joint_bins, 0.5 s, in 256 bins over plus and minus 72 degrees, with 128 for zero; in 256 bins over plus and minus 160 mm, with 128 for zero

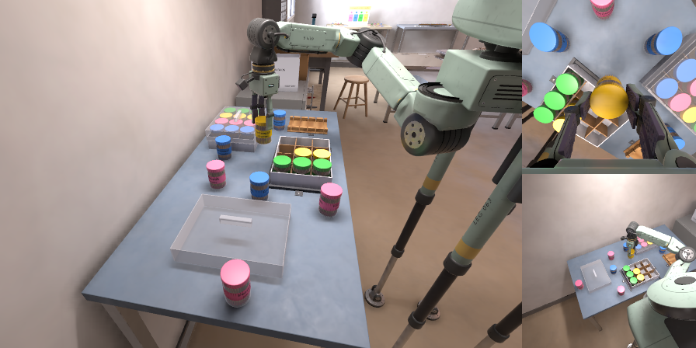R joints 67 112 -76 103 -66 98 -2, 679 -86 176, 1 0 -100, 67 -74 1, 54. Torso joints 597. Base. Camera 526 656 506, 18 -80 -58, -98 -21 -1

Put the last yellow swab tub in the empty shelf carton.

140 127 137 148 133 127 132 111 128 128 128 128
